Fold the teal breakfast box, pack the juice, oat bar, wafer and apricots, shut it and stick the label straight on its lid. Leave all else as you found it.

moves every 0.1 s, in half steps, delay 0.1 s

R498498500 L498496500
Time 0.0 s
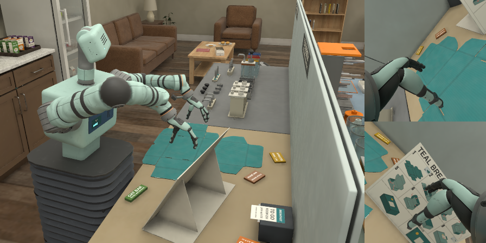C525 R498661555500600500594500465081t513490603i518589604m503590605e447589500 L515680655500600500407500536081t513510603i518411604m503411605e440650714

B499503500
R496496497 B495509502
R496496501 B490518504
B486527505
B482536506
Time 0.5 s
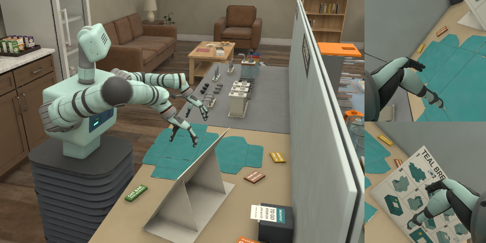C525 R497661561500600501594500465081t513490603i518589604m503590605e447589505 L514680661500600501406500535081t513510603i518411604m503411605e439650719

B478543508
B475548509
B473553510
B471557511
B469559511
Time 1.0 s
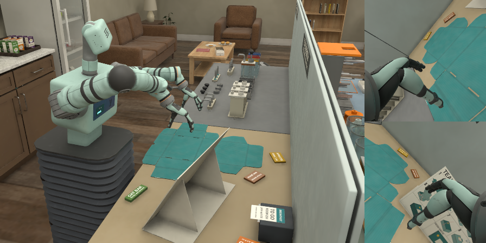C525 R495661594500600500595500469081t513490603i518589604m503590605e446588534 L508680695500600500405500532081t513510603i518411604m503411605e432650748

B469559511
L496496499 B470557511
B472555510
B474551509
B476546509
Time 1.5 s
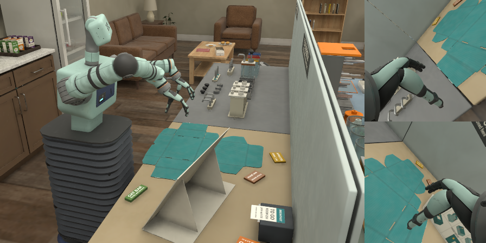C525 R490661634500600500596500472081t513490603i518589604m503590605e444589571 L499680736500600500404500528081t513510603i518411604m503411605e421650785

B480539508
B484531506
B488523504
B493515503
hold
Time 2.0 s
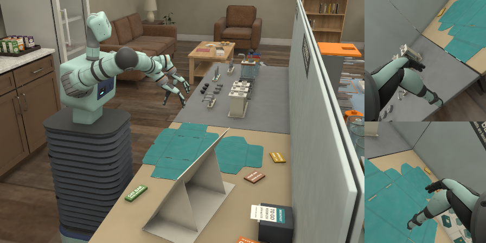C525 R486661657500600500597500475081t513490603i518589604m503590605e442589595 L493680758500600500403500525081t513510603i518411604m503411605e414649808

hold
hold
hold
hold
hold
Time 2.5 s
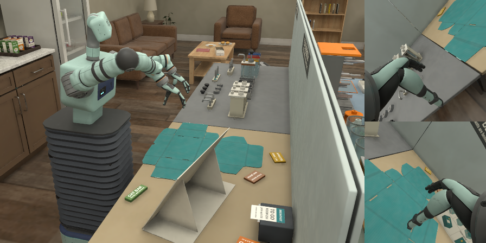C525 R487661657500600500597500475081t513490603i518589604m503590605e442589597 L493680758500600500403500525081t513510603i518411604m503411605e413650809

hold
hold
hold
R496498499502500500500
R493500505506502503500
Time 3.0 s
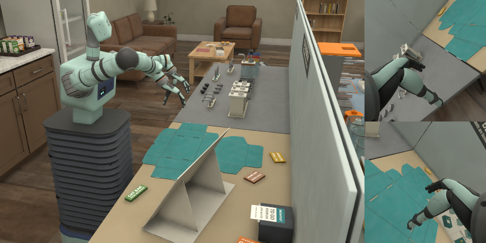C525 R487661657500600500597500475081t513490603i518589604m503590605e442589597 L493680759500600500403500525081t513510603i518411604m503411605e413650809

R488504514515506506500e502506498
R480508523524512512500e503508496
R473512530536518518500e504514490
R468512539545524523500e504520486
R462508551554530531500e504522485
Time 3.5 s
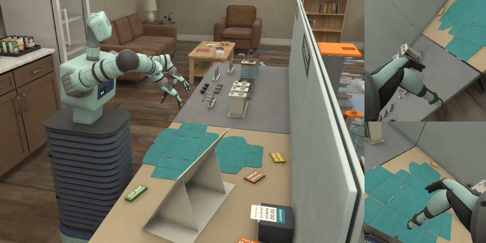C525 R482664664490597523592518466081t513490603i518589604m503590605e442591596 L493680759500600500403500525081t513510603i518411604m503411605e413650809

R458500560561538538500e507532483
R455488566568548547500e503530478
R455476570574556556500e504536474
R463458571581564567500e502540472
R473440567583570580500e500540472
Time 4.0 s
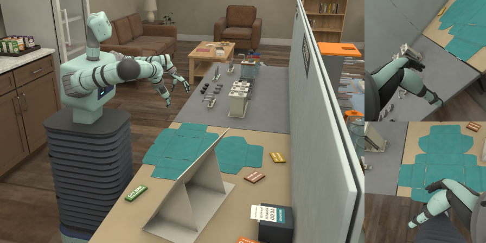C525 R471660685481555581554575462081t513490603i518589604m503590605e443598591 L493680759500600500403500525081t513510603i518411604m503411605e413650809

R487426557585576592500e499544469
R504414541585580602500e497552467
R527406522587582615500e495558465
R553402500594582626500e493560467
R583408475599580629500
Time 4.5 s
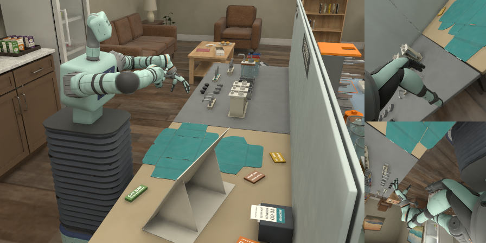C525 R475636697541484590458585534081t513490603i518589604m503590605e443609583 L493680759500600500403500525081t513510603i518411604m503411605e413650809

R610420444602578625500
R627440415601578615500
R633470385601582607500
R627504360598584600500
R607540345592586595500
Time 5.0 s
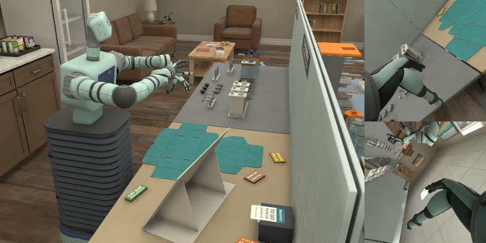C525 R510622673597513522484463592081t513490603i518589604m503590605e440621576 L493680759500600500403500525081t513510603i518411604m503411605e413650809

R580570340589586593500e484550483
R548592346581586588500e484542485
R516604357572584580500e484540485
R488608371561580574500
R467604388552576571500
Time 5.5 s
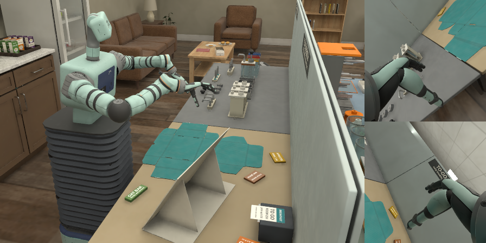C525 R523648631558581494581443517081t513490603i518589604m503590605e435634570 L493681759500600500403500525081t513510603i518411604m503411605e413650809

R450596405544570566500e483530491
R439584422535562560500e483530491
R433570435526552555500e487524494
R435556447519544549500e489522494
R440542456516538543500e490518496
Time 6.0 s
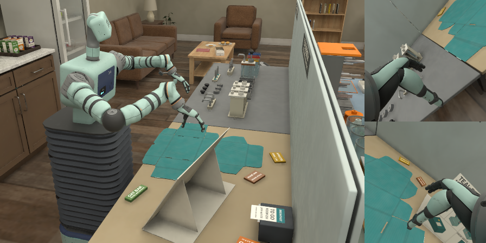C525 R507672609505599509588499453081t513490603i518589604m503590605e429642567 L493680759500600500403500525081t513510603i518411604m503411605e413650809

R447534465513530536500e492514497
R456524473508524530500e494512499
R463516480504518525500e496510501
R472510485503512519500e498506500
R483506491502506510500e500504500
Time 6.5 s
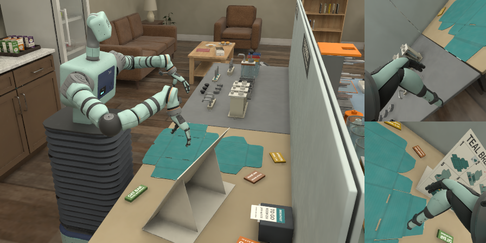C525 R494680602481596520570528435081t513490603i518589604m503590605e426646565 L493680759500600500403500525081t513510603i518411604m503411605e413649809

R491502495501502504500e500504502
hold
hold
hold
hold
hold
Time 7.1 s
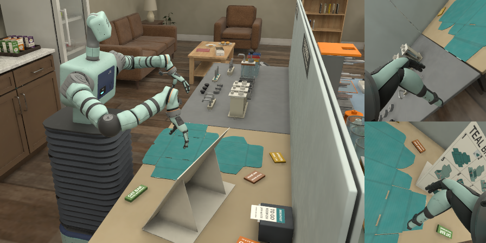C525 R492681601478595521568531434081t513490603i518589604m503590605e425646565 L493680759500600500403500525081t513510603i518411604m503411605e413649809

R498496500
R496494499
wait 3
Rm500499500
Ri498500500m500487500
Ri497500500m500460488
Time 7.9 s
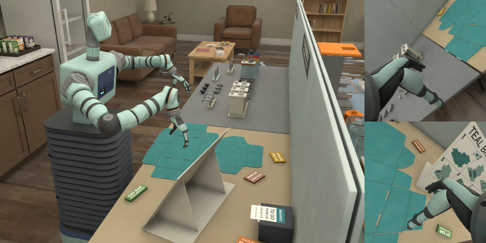C525 R492681601478595521568531434081t513490603i518589604m503589605e425646565 L493680759500600500403500525081t513510603i518411604m503411605e413649809

Ri496500500m501453471
Ri497500500m502464461
Rm502485469
Ri499500500m501496484
hold
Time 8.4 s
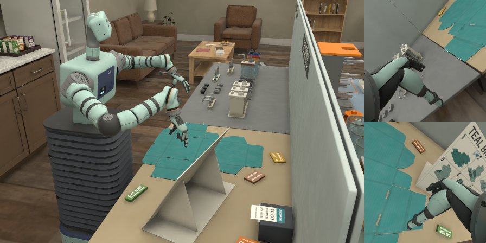C525 R492681601478595521568531434061t513489603i513589604m505537566e425646565 L493680759500600500403500525081t513510603i518411604m503411605e413649809

hold
R502504498t500502501i500497501 L499500469500514500500
R507512497t500510503i500489503m500500498 L502504436500528500500
R509516495t500504501i500496501m500500499 L506506412500540500500e560502489
R509516493t500507502i500494502 L506506398500546500500e574512479
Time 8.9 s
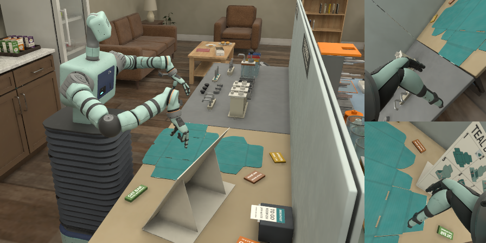C525 R494683601478595522568531434053t513494605i513583606m505537562e426647566 L493682750500600500408499539081t513510603i518411604m503411605e417649809

R509514495500502500500t500516502i500486502m500500498 L507506392498548500500e582518470
R509512497t500502499i500498497m500500501 L505506389498550500500e583528460
R509514497500500500500 L505506389498550498500e585538449
R509514495t500495495i500504493 L505506387498550500500e585542438
R509514495t500501493i500500494 L505508389498550500500e580542428
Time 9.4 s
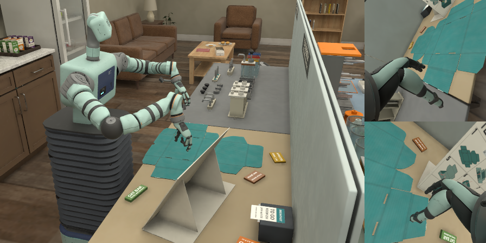C525 R497688600477595522568531433045t513500605i513577604m505537562e427650568 L495685720500600501435499576081t513510603i518411604m503411605e439654799

R509514497i500497494 L505506387498550500500e577540419
R507514497t499504494i499497495 L505506387498550500500e572536412
R509514497t500505499i500496500 L505508389498550500500e567530405
R509514497t500512499i501489499m500500498 L505508389498550498500
R509514497t500503495i500496495m500499500 L505508389498550498500
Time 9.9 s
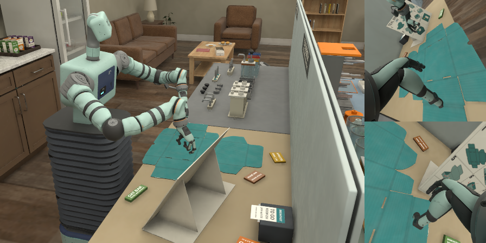C525 R500692599477595522568531433036t513506598i513572598m505537562e428653570 L497688690499600501476499597081t513510603i518411604m503411605e459664777

R509512497t500501494 L505506389498550500500
R509512497t500498494i500502495m500500501 L505506391498548500500
R504508499t500501497i500500499 L503504405498542498500e531502393
Rt500504499i500496499m500500499 L502504425498534498500
Rt500509498i501492498m500500497 L499500457498520498500
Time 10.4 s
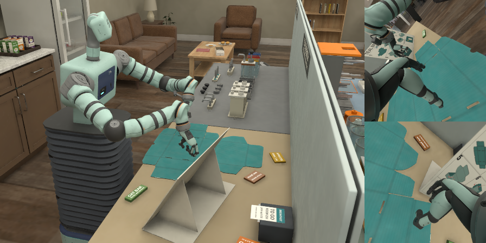C525 R502696598477595522568531433030t513510591i513568592m505537562e428655572 L499690662499600501520499598081t513510603i518411604m503411605e472665748

Rt500502499i500499499m499500500
Rt500498500i500503501m500500501
hold
L500498500
Rt500499500
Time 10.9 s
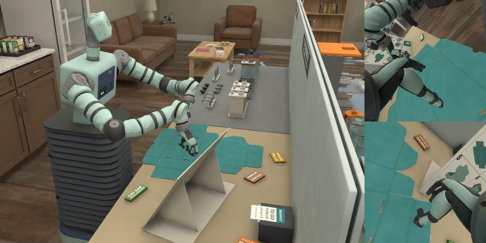C525 R502696598478595522568531433027t513512591i513567592m505536562e428655572 L499691659500600500525500597081t513510603i518411604m503411605e473665742

R498512500 L498512500
R498542500 L498536502
R498564500 L500562502
R500570502 L500582500500500500500
R498554500 L498580500
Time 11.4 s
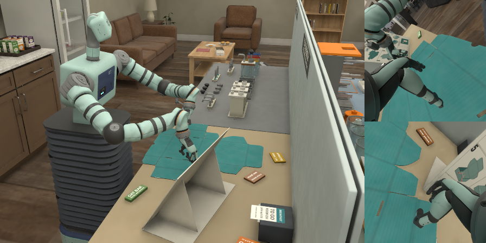C525 R502707598477595522568532433028t513511591i513567592m505536562e427659573 L499701659500600500525500597081t513510603i518411604m503411605e470669741

R498522502 L498560500
L498540500
L498528502
R498496500 L498524502
L498524502
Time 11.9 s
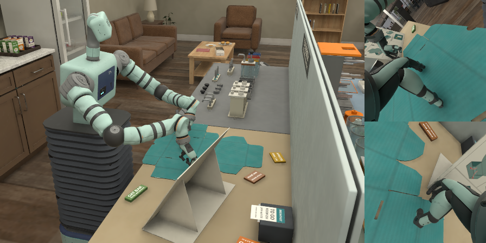C525 R502712598478595522568531433028t513511591i513567592m505536562e427662575 L499715658500600500525500597081t513510603i518411604m504411605e466675739

L497526504
hold
hold
L500522502m501499502
Lm501499503
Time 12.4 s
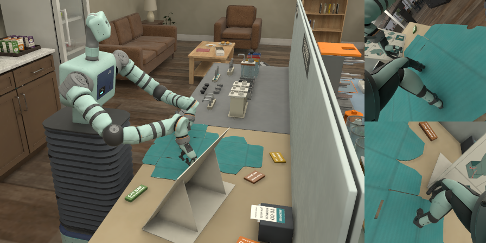C525 R502712598478595522568531433028t513511591i513567592m505536562e427662575 L499716658500600497525503597081t512511603i518411604m503411604e465676739

R502498500
R504498501 Lt501498501
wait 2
Lm500498503
hold
R500502498
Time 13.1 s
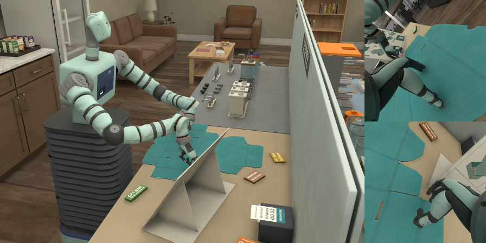C525 R503712598478595522568531433028t513511591i513567592m505536562e427662575 L499716658500600496525503597081t513511603i518411604m504411605e465677739

R503508496
R502514498
R502520500
R502522502 Lm499498501
R501516504
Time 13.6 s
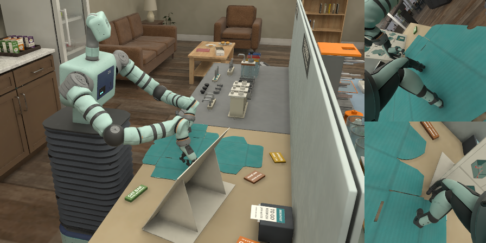C525 R503715598478595522568531433028t513511591i513567592m505536562e427664576 L499716658500600496525504597081t513511603i518411604m504411606e465677740

R502508510 Lm499497501
R505502519
R507502519
R504502513i500501500 Lm500497500
R505498509510500500500
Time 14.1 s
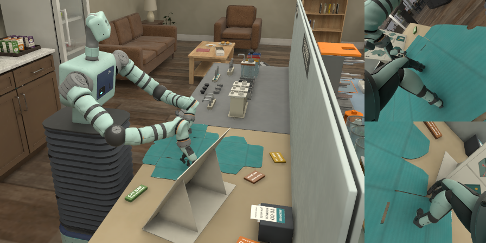C525 R503717601478595521567530433028t513511591i513568591m505536562e428665579 L499716658500600496525504597081t513511603i518411604m503411606e465677739

R503492507525498496500i500499500
R501488504533498493500i500498500
R502486502536498491500 Lt501497501
R502484502538498490500i501494500 Lt501496501m500500502
R501484504538498490500
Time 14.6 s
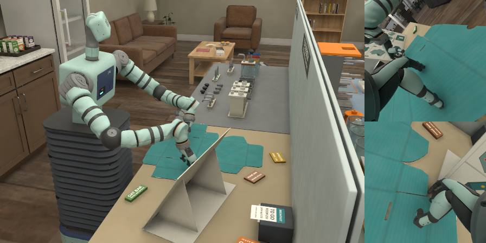C525 R504715601483590541569541440030t513511591i512572592m505536562e424666575 L499716658500600497525503597081t513512603i518411604m503407604e465677739

R501482506536498491500i501493499 Lt501495502m500502502
R502478510531498493500i501492499 Lm500503502
R501474516525498494500i501491499 Lt500494502
R503472523519498495500 Lm500504503
R504474529512498498500i501492501 Lt500493502
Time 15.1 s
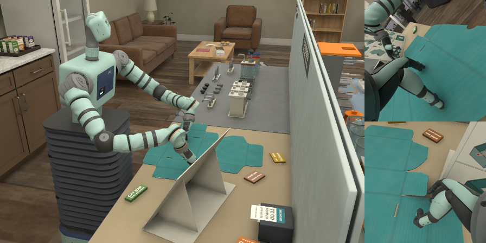C525 R504709602490575565573550453029t513511591i513569590m505536562e418668571 L499716658500600497525503597081t513513602i518411604m503408604e465677739

R505474533 Lm500504503
R508472542504498501500i500498503 Lt500493502m501505503
R510470552 Lt500493502m501506503
R512476565500498502500i499503504 Lt500492502
R515488571495498503500i499505504 Lm501507503
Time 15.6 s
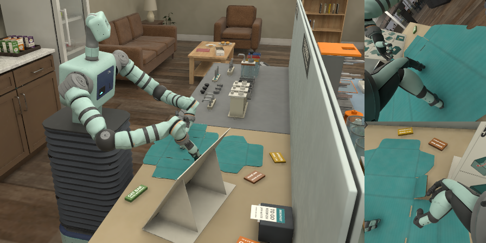C525 R506700610491572569574551456025t513511591i514561589m505536562e421666572 L499716658500600496525503597081t513512603i518411604m503407605e465677739

R517500570491498503500i499504502 Lm501508503
R516514567489498504500i500504501 Lt500492502m501509503
R515528559489500504500i500503500 Lm501510503
R514542551488500502500i500503499 Lt500491502
R510550542486500502500 Lm501511502
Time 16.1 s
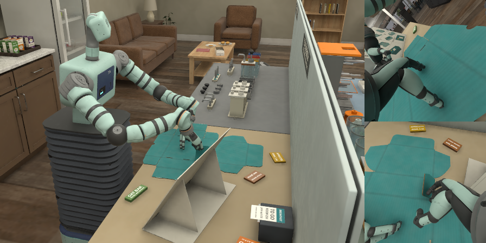C525 R510702627488576564573550453028t513511591i513567593m505536562e430665582 L499716658500600497524503597081t513511603i518411604m503407605e465676739

R507556531483500503500 Lt500490503m501512503
R505546521487500504500 Lt500489503
R503520509494500501500i500500499 Lm501513503
R499510504 Lt500488503
Lm502514503
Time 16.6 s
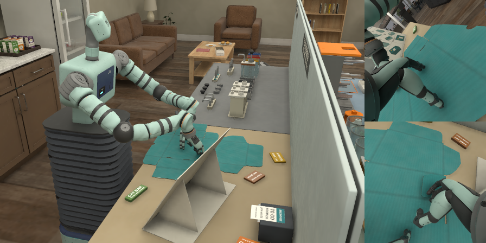C525 R513714635487584553571545447028t513511591i513567591m505536562e434667590 L499716658500600497525503597081t513511603i518411604m503407605e465676739

Ri499502502
R499490496i499503502 Lm502515503
R497458481504496503500 Lt500489502
R495436457500496502500 Lm502516503
R488440433495498503500
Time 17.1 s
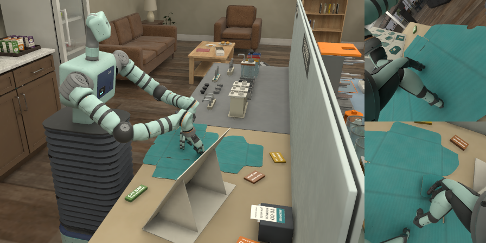C525 R512710633486583553572545448029t513511591i513569592m505536562e434666588 L499716658500600497524503597081t513511603i518411604m504408605e465676739

R482460418491500505500i500499500 Lt499490502m501517503
R480486408487500504500 Lt499491502
R467502424485498504500 Lt498493501m501518503
R443510463487498504500i500499499 Lt498494501
R421516490487500504500 Lt498495500m501518503
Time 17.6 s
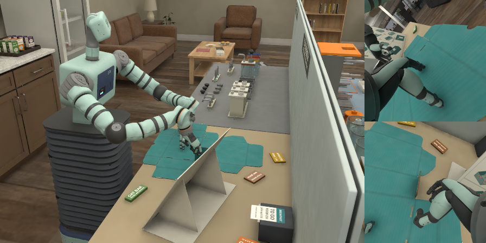C525 R506702613483588545571542444029t513511591i513568592m505536562e428661576 L499716658500600497524503597081t513511603i518411604m503408605e465676739

R405520497485500506500 Lm501519503
R397522498485500506500
R393524497485500506500
R393524497487500506500e444508469 Lm502520503
R395522498487500506500e445508473 Lm502520502
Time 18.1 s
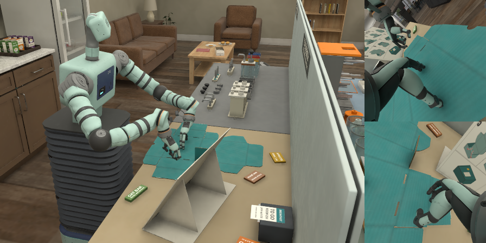C525 R480708611481593533570536438028t513511591i513568591m505536562e413663564 L499716658500600497525503597081t512511602i518411604m503409605e465676739

R401520499487500506500 L499524506
R413518501487500506500
R439520501491500505500 Lt499495501m502520502
R473524504
R495522507
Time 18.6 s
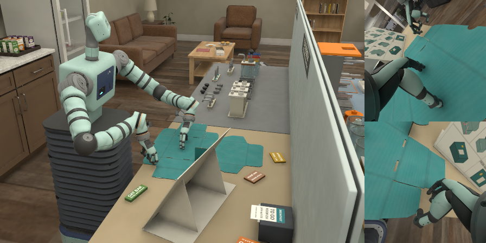C525 R456714610478595522569531434028t513511591i513568591m505536562e401664558 L499716657500600497524503597081t512511602i518411604m503410605e465676739

R501514508
R504506513
R507502521
R505502523 Lm501520503
hold
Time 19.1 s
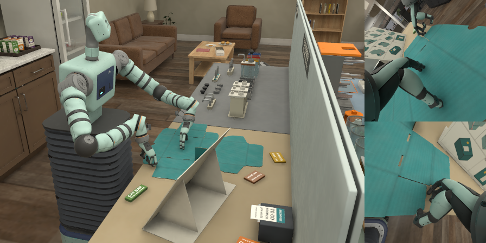C525 R456717612478595522569531434028t513511591i513567591m505536562e402667561 L499716657500600497524503597081t513511602i518411604m504410605e465676739

R502498510508498499500i500499501 Lm501518503
R503492507523498497500 Lt500496501
R503488505533498495500i500498501 Lt501496501m501516503
R502486502538498492500 Lm501514503
R502484500538498492500i501496500 Lm501511503
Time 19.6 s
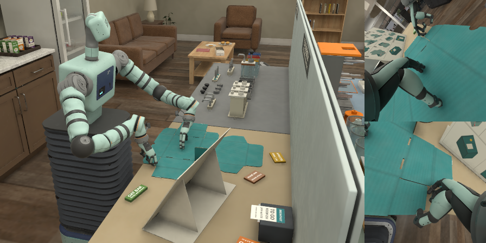C525 R456716614480592535569538439030t513511591i512571592m505536562e397666558 L499716657500600496525504597081t512509603i518411604m504416606e465676739

R502484500536500491500i501495500 Lm500510503
R501482504534500491500i501494500 Lm500508502
R501478508531500493500 Lt502497500m500506502
R504474513525500494500 Lm500505502
R505472517519498495500i501496500 Lm500503502
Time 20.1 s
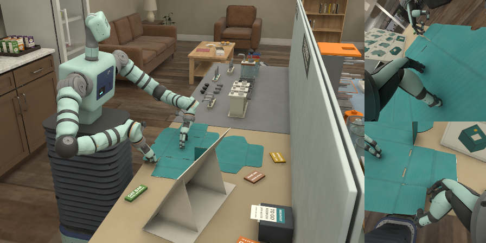C525 R456711614487577562573550453029t513511591i513568592m505536562e384664554 L499716657500600496525504597081t512509603i518411604m504417606e465676739

R505472523512498498500 Lm500502503
R506472529 Lt502498501m499500503
R506470539 Lm499499503
R508468552 Lt503498501m499498502
R512474563500498502500i500501502 Lm499497502
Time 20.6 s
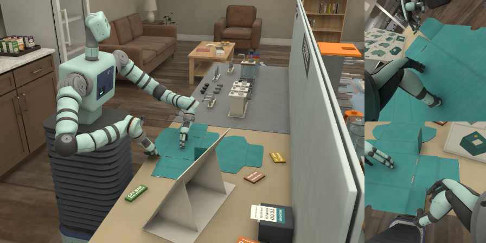C525 R458703619490572569575551457026t513511591i514564590m505536562e386662553 L499715658500600496525504597081t512508603i518411604m504417606e465676739

R515488573497498504500i500502503e564528532 Lt503499500m499495501
R517502575493498503500i499504502 Lm498494501
R515514569489500504500 Lt504500500m498494501
R515528559487500504500i499502500 Lt504500500m498493501
R514540551488500502500i500502500 Lm498492501
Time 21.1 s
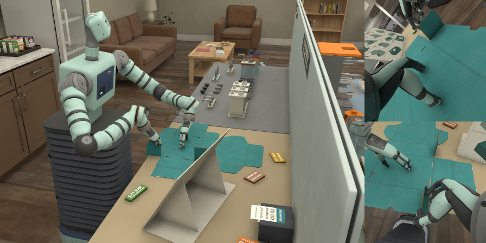C525 R461701637488575565574551455028t513511591i513567592m505536562e403668562 L499716658500600497525503597081t512506603i518411604m504415606e465676739

R510550542486500502500 Lm498491501
R507556531483500503500 Lm498491500
R505544521487500504500i500501500 Lt505501500m497490500
R503520509i500500499 Lm497489499
Lm497489499
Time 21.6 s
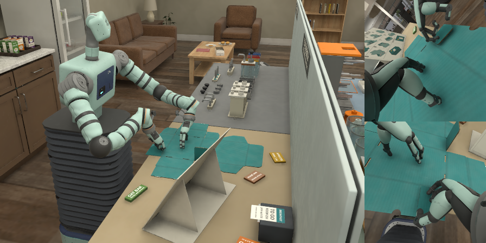C525 R464714647485583554572546448028t513511591i513566591m505536562e413675573 L499716658501600497525503597080t512505603i518411604m504414606e465676739

Lm497488499
R500508502502498502500i499503502 Lm497487499
Lt505501500
Lm497486498
Ri499504502 Lm497485498
